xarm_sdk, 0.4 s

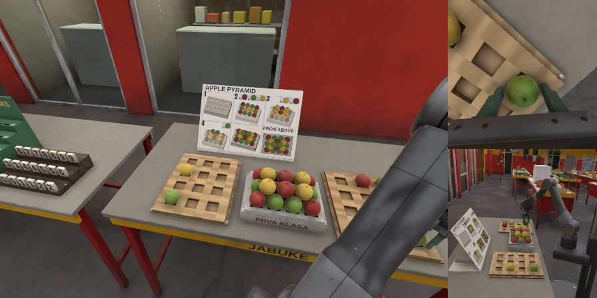R 547 -234 22, 0 0 -100, -37 -93 0, 67. Base. Camera -96 48 626, 67 45 -59, 56 -83 0
arm.set_servo_cartesian([547.1, -233.6, 22.2, -179.8, 0.3, -21.8])
arm.set_gripper_position(517)
base.move(0.0, 0.0, 0.0)

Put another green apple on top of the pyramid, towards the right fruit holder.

arm.set_servo_cartesian([547.3, -233.6, 23.3, -179.9, 0.2, -21.9])
arm.set_gripper_position(401)
base.move(0.1, 0.1, 0.0)
